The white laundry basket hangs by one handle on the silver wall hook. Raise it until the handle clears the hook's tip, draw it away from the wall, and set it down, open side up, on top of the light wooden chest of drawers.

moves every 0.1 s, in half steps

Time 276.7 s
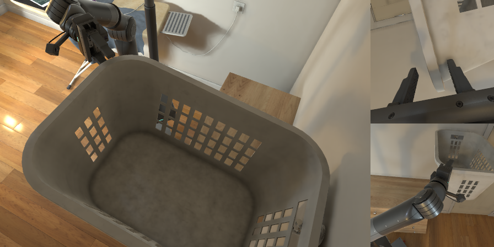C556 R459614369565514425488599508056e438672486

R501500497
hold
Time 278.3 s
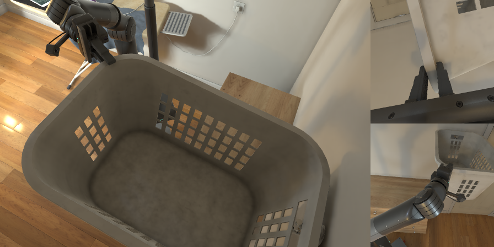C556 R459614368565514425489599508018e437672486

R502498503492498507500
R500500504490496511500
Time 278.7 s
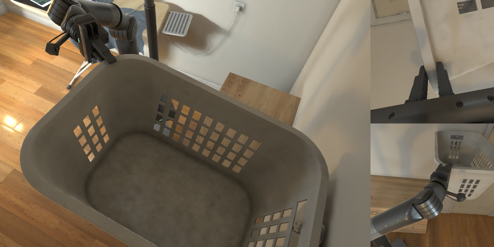C556 R459614369565511425485599501018e440672487

R502520511481496516500
R501522509480496517500e535502517
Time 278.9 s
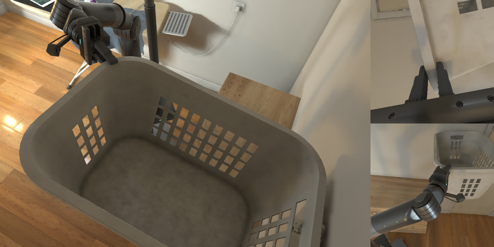C556 R459616370566509425481598494018e443672490

R498524508478496518500e534502515
R497522506478498518500e529502513
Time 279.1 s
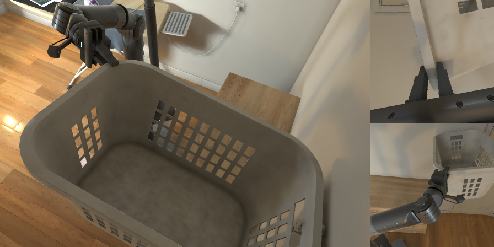C556 R459618370567506426476596485018e447672492

R496522505480498517500
R497522502478498518500
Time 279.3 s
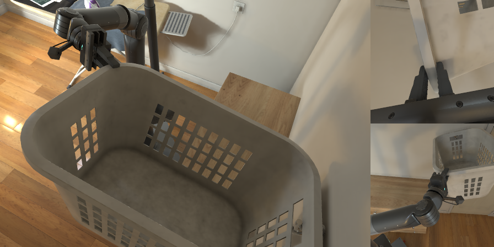C556 R459620371568504427473594480018e449672493

R494522501478498518500
R496520500478500518500
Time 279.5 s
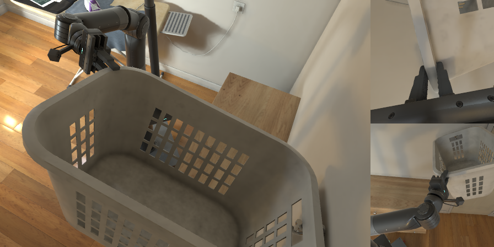C556 R459623371569501428468590470018e450673494

R495520499478500518500
R493518495478500518500
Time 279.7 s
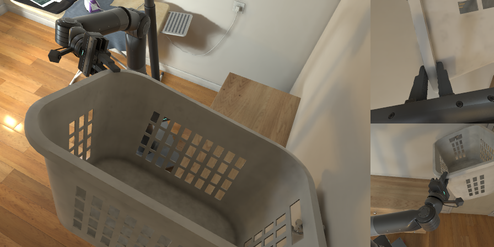C556 R458625371570499429464586463018e451673495

R493516495481500516500
R495514496483502515500
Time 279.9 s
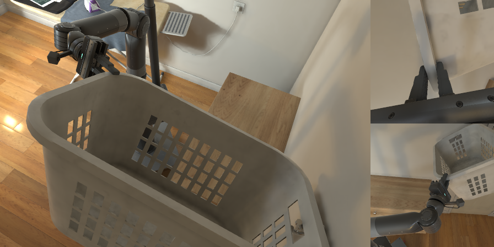C556 R457627371572497430461581457018e450673495

R495510496486502513500
R495508496490502511500
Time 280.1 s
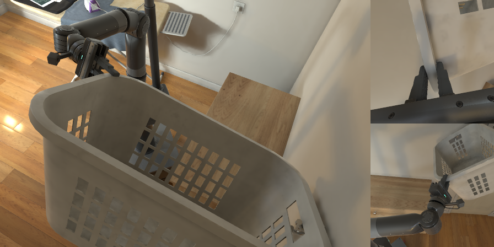C556 R457628371572496431459579454018e450672495

R497504495492502510500
R499502498
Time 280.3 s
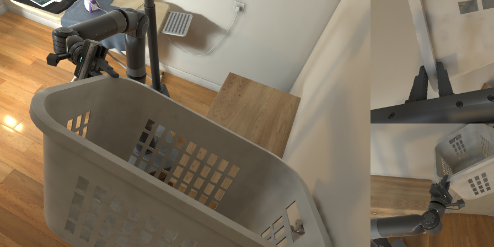C556 R456629370573496431458577451018e450672495

R499502498494504506500
hold
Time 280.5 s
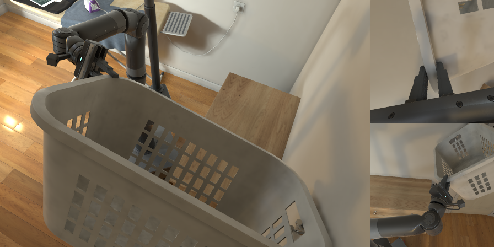C556 R456629370573496432458576450018e450672495

hold
hold
R499498498498504504538
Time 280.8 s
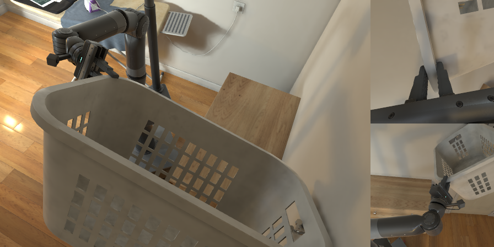C556 R456629370573496432458576450018e450672495

hold
hold
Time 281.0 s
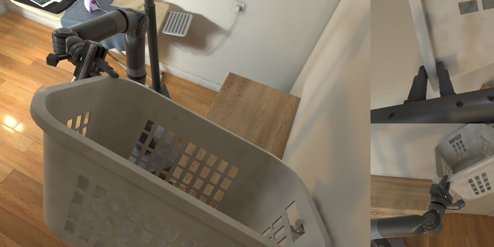C556 R456629370573496431457576450025e449672495

hold
hold
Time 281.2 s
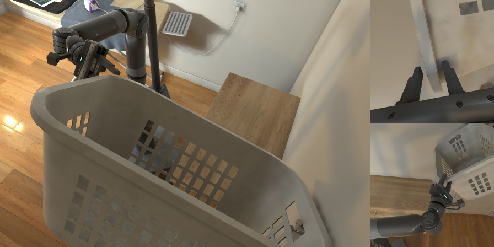C556 R456629370572496431456575450039e450672495

R500500500499502503500
hold
